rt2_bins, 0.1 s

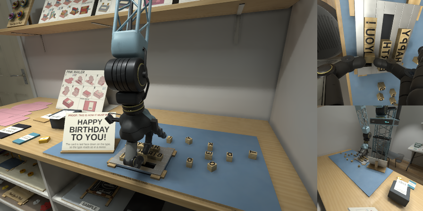R 441 -5 50, 18 -3 -98, 97 -15 18, 16, tips 0 -22 158, 30 113 166, 0 17 160, -30 115 166. Camera 16 -167 374, 92 22 -31, 23 -97 -3

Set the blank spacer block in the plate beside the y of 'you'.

0 128 128 128 128 128 128 235 128 128 128 128 128 128 128 128 128 128 128 128
